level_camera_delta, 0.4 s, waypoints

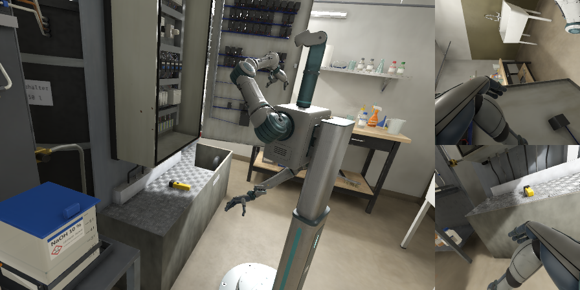R 203 829 1136, -32 58 -75, -90 7 43, 93, tips 15 -10 122, 21 103 119, 4 105 123, -13 105 119, -28 102 98. L 386 96 1446, -4 71 71, -100 0 -6, 93, tips 15 10 122, 21 -104 119, 4 -106 122, -12 -105 119, -28 -102 98. Camera 1352, 4 34 94, 99 -12 0

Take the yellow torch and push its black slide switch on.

R500500500t500500500 L493507470500495500500t500500500i500500501m500499500r500500500l500500500
